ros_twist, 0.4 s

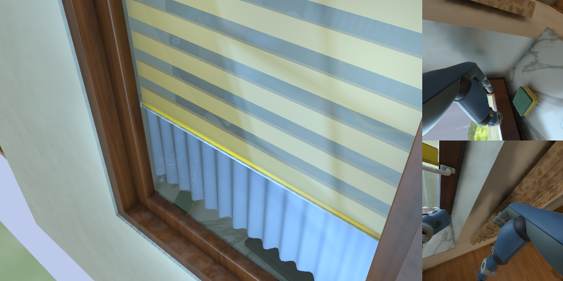R 736 -31 1349, 0 0 -100, 100 0 0, 154, tips 26 -17 196, 37 167 199, 7 168 200, -22 168 194. L 834 312 1038, 30 70 -65, -92 39 0, 49, tips 27 -22 198, 27 -125 200, 11 -69 115, -18 -65 102. Camera 720 1391 2129, -1 -76 -65, -100 5 -4

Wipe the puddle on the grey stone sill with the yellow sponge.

right_twist: {linear: {x: -0.003, y: -0.004, z: 0.001}, angular: {x: 0.00, y: 0.00, z: 0.00}}
right_gripper: {position: 0.154}
right_thumb: {thumb_x: 0.000, thumb_y: 0.000, thumb_z: 0.000}
right_index: {index_x: 0.000, index_y: 0.000, index_z: 0.000}
right_middle: {middle_x: 0.000, middle_y: 0.000, middle_z: 0.000}
right_ring: {ring_x: 0.000, ring_y: 0.000, ring_z: 0.000}
left_twist: {linear: {x: -0.053, y: -0.028, z: -0.103}, angular: {x: 0.01, y: 0.01, z: 0.08}}
left_gripper: {position: 0.052}
left_thumb: {thumb_x: -0.004, thumb_y: 0.021, thumb_z: 0.002}
left_index: {index_x: -0.005, index_y: -0.023, index_z: 0.002}
left_middle: {middle_x: 0.000, middle_y: -0.002, middle_z: 0.013}
left_ring: {ring_x: 0.000, ring_y: 0.000, ring_z: 0.013}
